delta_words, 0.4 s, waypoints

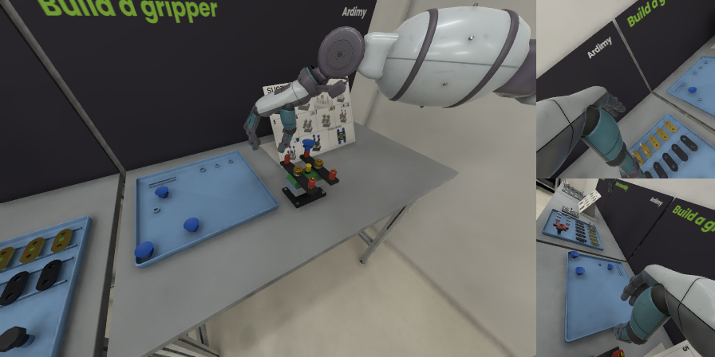R 2 260 436, -11 99 3, -98 -11 19, 50, tips 21 23 154, 34 93 155, 9 93 154. L -618 88 113, 0 100 0, 26 0 -97, 119, tips 21 14 152, 30 -130 154, 6 -130 154. Base. Head -15 42. Camera 445, 0 67 75, 100 0 0

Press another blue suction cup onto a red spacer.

R left 112 down 45 near 82 ccw 4 tipright 1 open 1t500500500i500500500m500500500 L right 0 tipaway 0 B500500500 E501500
